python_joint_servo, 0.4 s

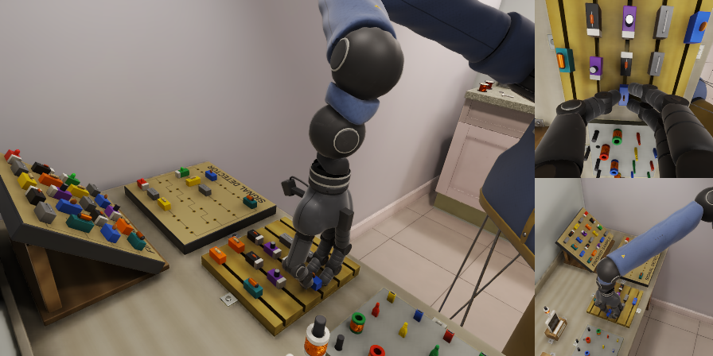R joints 112 2 -107 108 -68 16 -30, 597 190 828, 0 0 -100, -69 -72 0, 9, tips 0 -16 175, 15 15 178, -15 15 178. Torso joints 524. Base. Camera 666 664 1261, 4 -88 -47, -99 -8 7
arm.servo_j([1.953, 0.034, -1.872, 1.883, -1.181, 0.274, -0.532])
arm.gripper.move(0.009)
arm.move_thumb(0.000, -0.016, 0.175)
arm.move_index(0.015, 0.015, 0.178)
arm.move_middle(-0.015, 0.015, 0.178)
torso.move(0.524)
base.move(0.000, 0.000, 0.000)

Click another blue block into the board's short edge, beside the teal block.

arm.servo_j([2.000, 0.051, -1.850, 1.883, -1.193, 0.325, -0.541])
arm.gripper.move(0.000)
arm.move_thumb(0.000, 0.021, 0.152)
arm.move_index(0.015, -0.015, 0.162)
arm.move_middle(-0.015, -0.016, 0.161)
